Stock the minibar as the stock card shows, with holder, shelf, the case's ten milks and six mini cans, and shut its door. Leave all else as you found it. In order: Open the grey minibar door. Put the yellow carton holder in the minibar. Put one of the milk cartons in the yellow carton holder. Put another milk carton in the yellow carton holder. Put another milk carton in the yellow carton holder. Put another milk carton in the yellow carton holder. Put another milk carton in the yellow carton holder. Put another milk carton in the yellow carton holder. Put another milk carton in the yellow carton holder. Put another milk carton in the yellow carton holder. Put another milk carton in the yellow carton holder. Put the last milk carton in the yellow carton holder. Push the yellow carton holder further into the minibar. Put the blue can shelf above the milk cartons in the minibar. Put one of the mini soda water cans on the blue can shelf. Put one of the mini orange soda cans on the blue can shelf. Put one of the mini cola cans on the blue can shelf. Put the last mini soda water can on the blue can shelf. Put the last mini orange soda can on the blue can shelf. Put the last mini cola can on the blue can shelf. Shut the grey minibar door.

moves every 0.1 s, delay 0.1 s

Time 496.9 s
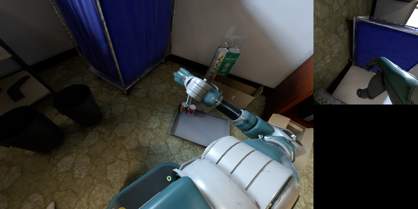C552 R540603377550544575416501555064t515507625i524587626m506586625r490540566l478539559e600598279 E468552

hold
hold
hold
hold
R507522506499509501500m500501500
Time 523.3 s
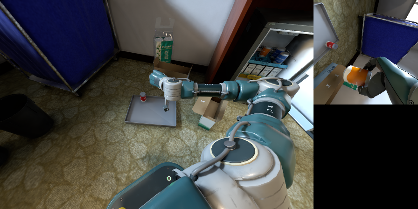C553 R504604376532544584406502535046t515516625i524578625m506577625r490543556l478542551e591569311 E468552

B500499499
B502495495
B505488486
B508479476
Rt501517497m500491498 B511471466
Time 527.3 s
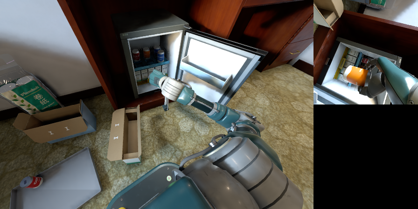C553 R504604376532544584406502535046t515516625i524578625m506577625r490543556l478542551e583603298 E468552

hold
hold
R494500527
R488501555500499500500
R486501566
R486500566501498501500
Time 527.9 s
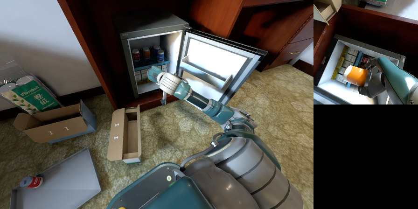C553 R502604388532544584406502535046t515516625i525578626m507577626r490543556l478542551e578604304 E468552

R485500566
R485500565501498501500
R485500562
R484500560
R481499557
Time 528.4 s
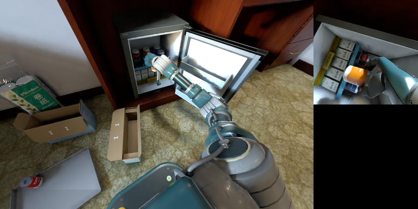C553 R495605423530544584406501533046t515516625i525578626m507577626r490543556l478542551e558601319 E468552

R479499553
R480501546
R483503539
R490502524
R496499508
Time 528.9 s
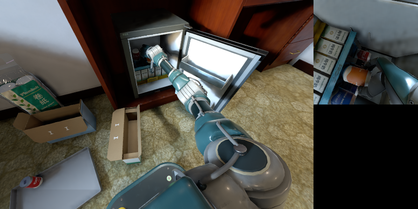C553 R485607450530545584405501533046t515516625i525578626m507577626r490543556l478542551e532588331 E468552

Rt501518497
R499498499
hold
hold
R501500497501500500500
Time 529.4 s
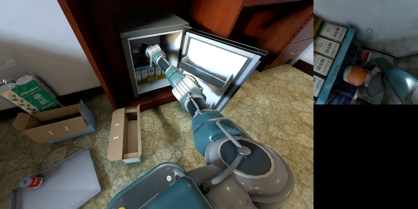C553 R484608453529544585405501532046t516516625i525578626m507577626r490543556l478542551e529586332 E468552

R502502495501500499500
R503504494501501499500
R502505494501501499500
R501506496
R500506498
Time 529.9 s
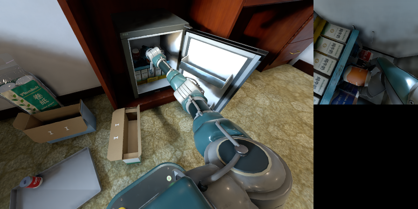C553 R485610451531543585406502533046t516516625i525578626m507577626r490543556l478542551e531589331 E468552

R499503497
R498501494
R500501496497500501500
R502502502492500503500
R504503506489500504500
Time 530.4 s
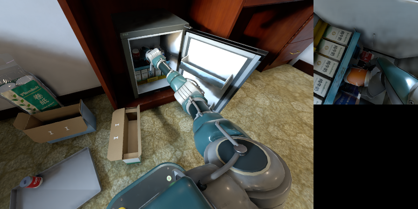C553 R485611450530545584406501533046t514516625i524578626m506577625r490543556l478542551e532590330 E468552

R504504507489500504500
R503501505493500503500t502517497m500492498
hold
hold
R501499498t502516498i499492499
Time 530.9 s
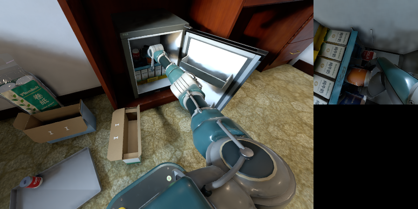C553 R486613453527557577406500533046t515516625i524578626m506577625r490543556l478542551e527583333 E468552

Rt501507499i499497499m500497499
Rt500499500i500501500m500501500
Rt500499500m500501500
R501499498t500498500i500501500m500502500
R500498496t500498500i500502500m500502500
R496495486t500495500i500504500m500505500r500500501
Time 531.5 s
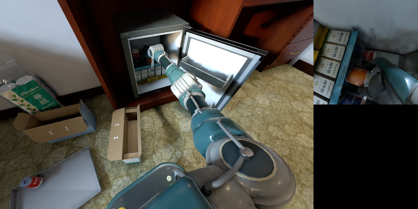C553 R486613452527557577406500533050t515514625i524580626m506579625r490543556l478542551e528583333 E468552

R492491474t500493500i500507500m500507500r500498503l500500503
R498489463i500505500m500506500r500498506l500499504
R508489456t500497500r500499504l501497504
R519490449m500501500r500500502l501498504
R524490443r500500502l500500503
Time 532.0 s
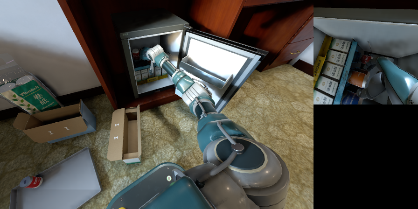C553 R486609438527557578406500533064t515507625i524586625m506587625r490541561l478540555e543593328 E468552

R523491440501500499500l500500503
R519493438503500498500r500500502e547509473
R514495436505500498500r500500502
R510495435506500497500r500500502l500500501
R508496434506501497500r500500502
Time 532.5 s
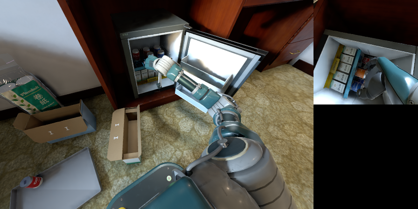C553 R497605405528552581405500533065t515507625i524587625m506587625r490541563l478539559e570599314 E468552

R507497438506501497500
R505497461504500498500r500499501
hold
hold
hold
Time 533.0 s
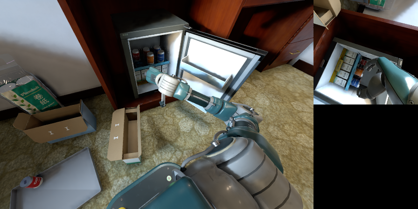C553 R499603381530544585405501532065t515507625i524587625m506587625r490540566l478539559e582599305 E468552

hold
B500504504
B501511513
R499499499 B501521523
B501530532
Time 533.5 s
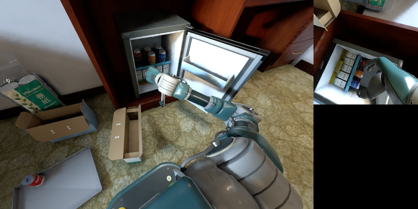C553 R499603382530544585405501533065t515507625i524587625m506587625r490540566l478539559e581599305 E468552

B501538540
B501544549
B501550556
B501556562
B500561567
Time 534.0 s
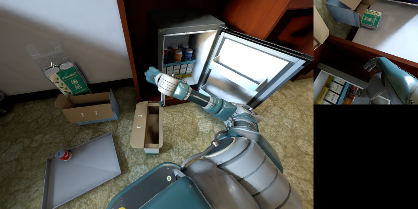C553 R499603381530544585405501533065t515507625i524587625m506587625r490540566l478539559e581599305 E468552

B500565571
B499567574
B499569577
B499570578
B500570578
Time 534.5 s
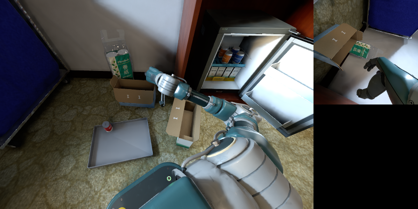C553 R499603381530544585406501533065t515507625i524587625m506587625r490540566l478539559e582599305 E468552

B500569576
B500567574
B500564570
B500559565
B500553559
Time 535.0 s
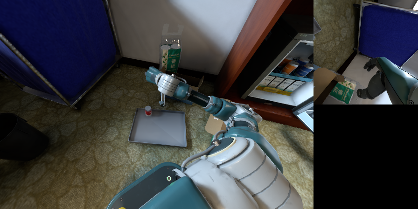C553 R499603382530544585406502533065t515507625i524587625m506587625r490540566l478539559e582599305 E468552

B501547553
B501541546
B501534538
B501526529
B501518520
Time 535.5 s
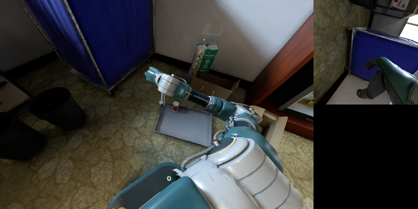C553 R500603382530544585406502533065t515507625i524587625m506587625r490540566l478539559e582599305 E468552

B501509510
hold
hold
hold
hold
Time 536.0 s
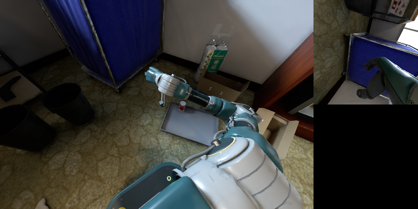C553 R499604382530544585406501533065t515507625i524587625m506587625r490540566l478539559e582599305 E468552

hold
R515518505499508501500
R531538510498515502500
R537546512498518502500
R537544512498518502500t500499500i500501500m500501500
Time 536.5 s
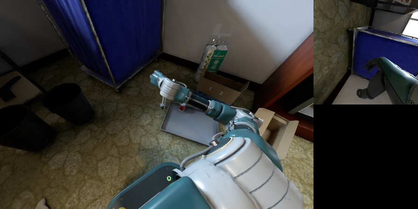C553 R508614384541547579411500546065t515507625i524587625m506587625r490540566l478539559e582602301 E468552

R537545512498518503500
R538545512498518503500
R537545512498518502500
R537544513498519502500
R537544513498518502500
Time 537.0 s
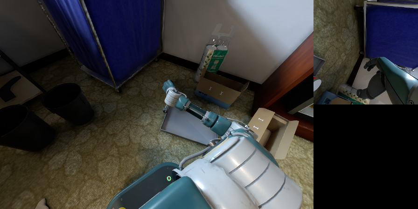C553 R530639390562552559432499573066t515506625i524587625m506587625r490540566l478539559e580612292 E468552

R537544513498518502500t500499500i500501500m500501500
R538544513498518502500
R535541512498517502500e482510503
R521525508499510502500
hold
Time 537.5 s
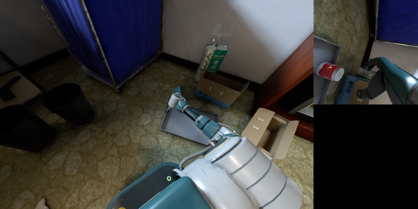C553 R550663396575557534459500591067t515506625i524588626m506588625r490540566l478539559e571620290 E468552

R500498500500500500500
hold
R500502500
R502515500
R504529499500501500500
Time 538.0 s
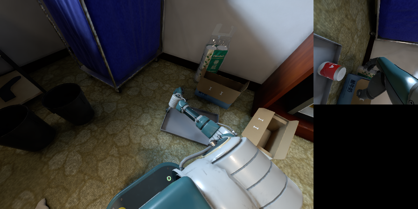C553 R551665396575557533459500591068t515506625i524588625m506588625r490540566l478539559e570620290 E468552

R505536497
R505535498501501500500
R504530499
R502526499
R500523499
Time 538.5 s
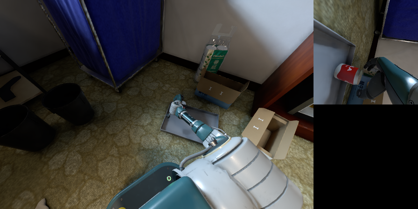C553 R553683395575557532461500592068t515506625i524588625m506588625r490540566l478539559e564624289 E468552

R499521499
R500512500
hold
R500499500
Rt500501500i500498500m500497500
Rt500507500i500492500m500492500
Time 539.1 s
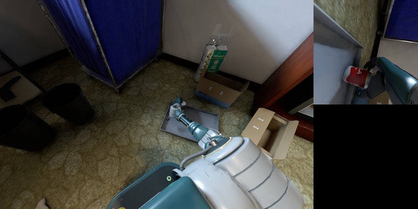C553 R553690395575557532460500592068t515506625i524588625m506588625r490540566l478539559e559626290 E468552

Rt500511500i500488500m500488500
Rt500510500m500495500
Rt500503500m500495500
Rt500504499i499497499m500497499
Rt501520496i498489498m500489497r500501498l501500498
Rt503535491i498483497m499484495r500500497
Rt503538489i498481496m499483494l501500497
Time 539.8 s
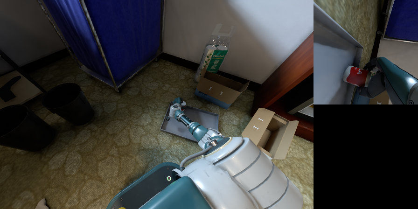C553 R553691395575557532460500592048t515514624i524577625m506577625r490540565l478539559e559626290 E468552

Rt503536490i498479496m499482495r500500497
Rt503532492i499481497m500484496r500500497l501500498
Rt502526494i499484498m500486497r500500497l500500498
Rt501520496i499488498m500490497r500500497l500500498
Rt501515498i499491499m500493499l500500498
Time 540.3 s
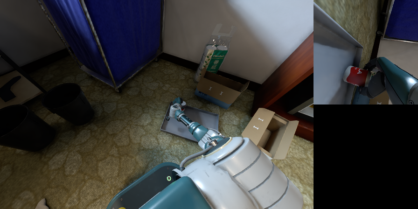C553 R553690395575557532460500592046t515515624i524577626m506576625r491540561l479540555e559626290 E468552

R500497500t500511499i499493499m500495499r500501497l500501498
R500485500t500508499i500495499m500496499l500501498
R500473500t500507499i500496499m500497499
R500478500r499502500l500501499
R500492499t500512499i499494499m500496499r499502500
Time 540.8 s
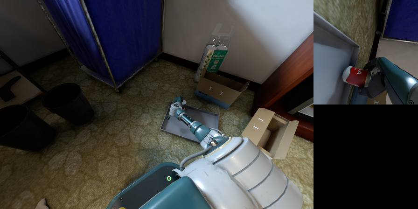C553 R553685395575557532460500592048t515513624i524577625m506576625r491541557l479541552e562625289 E468552

Rt501518498i499491499m500493498
Rt501524496i498489498m500490497r500501499
R499494500t502526495i498487498m499488497
R500471500t502528494i498485498m499487497e514492502
R500447500t502531492i498483497m499486496l500500499
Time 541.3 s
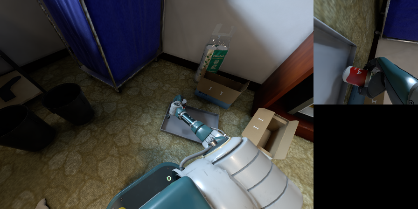C553 R553682395575557532460500592046t515515624i524577625m506576625r490543557l478541552e564625288 E468552

R500436498500499500500t502533492m500485496
R499436493500498499500t502531492r500500499
R499437485501494497500t502529493i499484497m500487496
R498439478502491496500t501526494i499486497m500488496
R498440474502489495500t501522496i499488498m500490497e539468493
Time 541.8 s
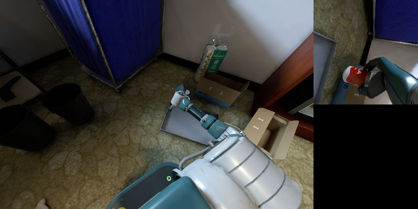C553 R553651392574556537456500590046t515515624i524576626m506575625r490543556l478541551e578616288 E468552

R498441473502489495500t500520496i499489498m500491497e538464494
R498441473502489495500t500518497i499490498m500492498e534462494
R497440474502490495500i499491498
R497440474502490496500t501520497i499490498
R497444475502490496500t501524496i499488498m499490497
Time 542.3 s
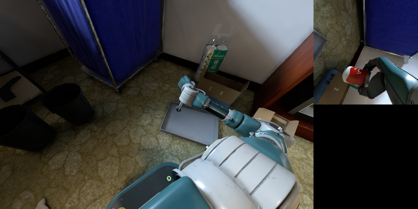C553 R551619379570548554439501579046t515514624i524576625m507575625r490543556l478541551e597597284 E468552

R499465484502494497500t502527495i498487498m499488497
R500487494t502527494
Ri498486497
hold
hold
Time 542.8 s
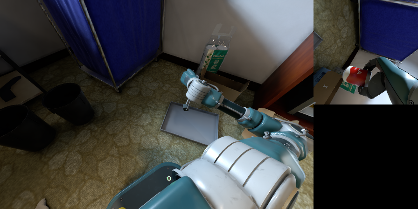C553 R550604372566544561431501573046t515515624i524577625m506575625r490543556l478541551e602591280 E468552

Rt501525495i499486498 B498496498
B496491494
B492484490
R500499500t501523496i499487498m500489497 B489477487
B486471483
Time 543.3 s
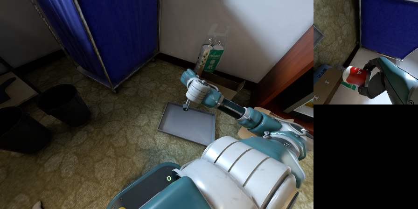C553 R550604372566544561432501573046t515515624i524576626m506575625r490543556l478541551e601591280 E468552

Rt501521496i498488498m500490497 B483466480
Ri498489498 B480461477
Rt501521496 B478456474
Rt501522496i499488498 B476452471
Rt502524496m499489497 B474449469
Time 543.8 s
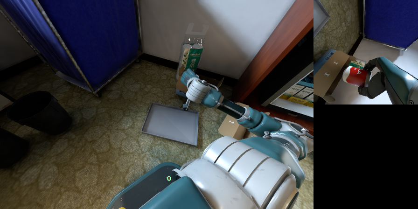C553 R550604373566544561432501573046t515515624i524576626m506575625r490543556l478541551e599591281 E468552

Rt502525495i499487498 B473446468
B471443466
Rt501524495m500489497 B470442465
B470441465
B470441465
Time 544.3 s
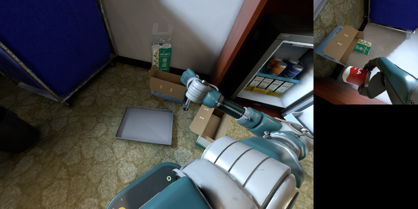C553 R550604373566544561432501573046t515515624i524576626m506575625r490543556l478541551e598591281 E468552

B470441465
B470443465
Rt501523496i498488498 B472445466
B473447468
B475450471
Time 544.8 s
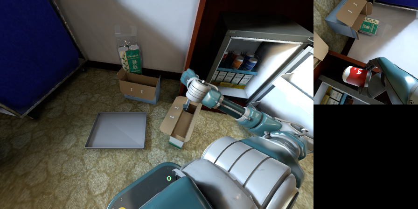C553 R550604373566544561432501573046t515515624i524576626m506575625r490543556l478541551e598591281 E468552

B477454473
B479458475
B482463478
B485469482
B488475485
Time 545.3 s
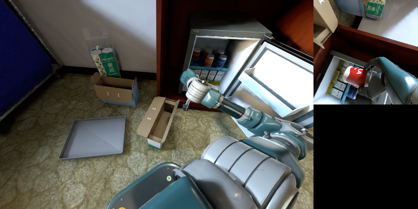C553 R550604373566544561431501573046t515515624i524576626m506575625r490543556l478541551e600591281 E468552

B490481488
B493487492
B497493496
hold
hold
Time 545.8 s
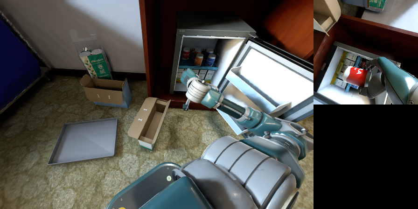C553 R550604373566544561431501573046t515515624i524576626m506575625r490543556l478541551e602591280 E468552

hold
hold
hold
Re496511496
Re489527491
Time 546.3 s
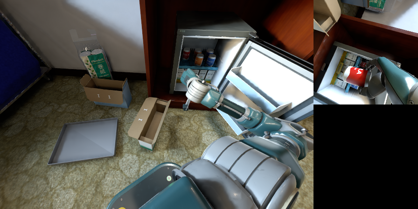C553 R550604373566544561432501573046t515515624i524576626m506575625r490543556l478541551e602591280 E468552

Re482537489
R499498500e478539489
Re475538489
Re472536489
R500499499501500500500e470535490
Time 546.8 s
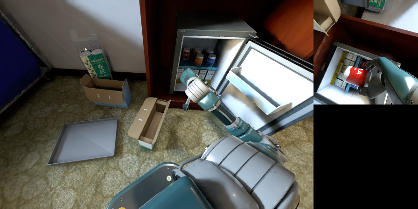C553 R550604373566544561432502573046t515515624i524576626m506575625r490543556l478541551e592608276 E468552

Re468533491
Re469527493
R499498500
Re494504499
hold
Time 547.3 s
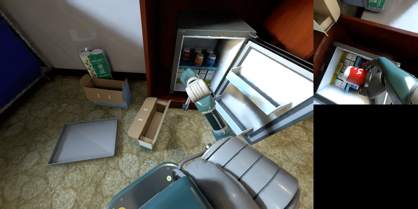C553 R550604373566544561432501573046t515515624i524576626m506575625r490543556l478541551e578623272 E468552

hold
R506500525501494502500
R513501551502489505500
R516501562502487507500
R515500562502486508500
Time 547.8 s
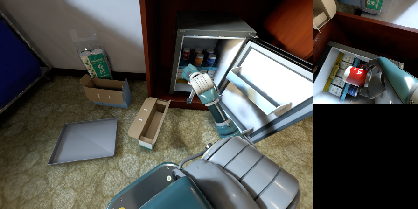C553 R553605387557546568425497566046t515515624i524576626m506575625r490543556l478541551e580620276 E468552

R515499562502485508500
R515499561503486507500e517462533
R512499559503489506500e509462537
R509499558502493504500e500463541
R506498555e488470543
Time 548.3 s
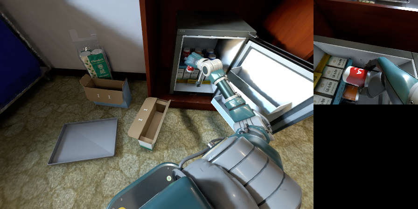C553 R559606421534549580413486546046t515515624i524576626m506575625r490543556l478541551e588602293 E468552

R503498552501499501500e475481542
R500500548e464490540
R499502542
R497501526501500500500
hold
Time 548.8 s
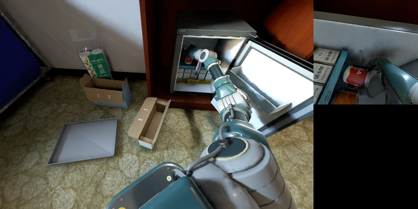C553 R561608446532550581412484545046t515515624i524576626m506575625r490543556l478541551e574592315 E468552

hold
hold
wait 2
R499498499
R498498498
hold
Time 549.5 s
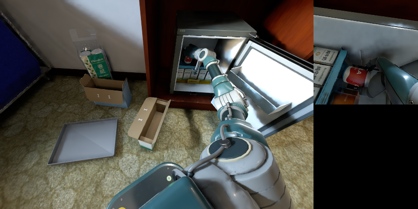C553 R560607447532549581412484545046t515515624i524576626m506575625r490543556l478541551e572591317 E468552

hold
hold
R499501499501499502500
R498504499502499505500
R497506499503499505500
R497505499503499505500
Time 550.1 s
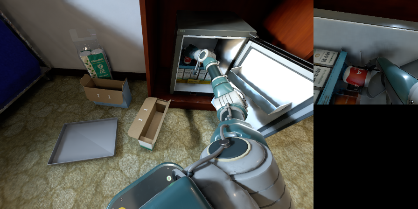C553 R560609447530549582412481544046t515515624i524576626m506575625r490543556l478541551e571593317 E468552

R498505499
R499505499
R501503496
R501500494499500499500
R500499498495500497500
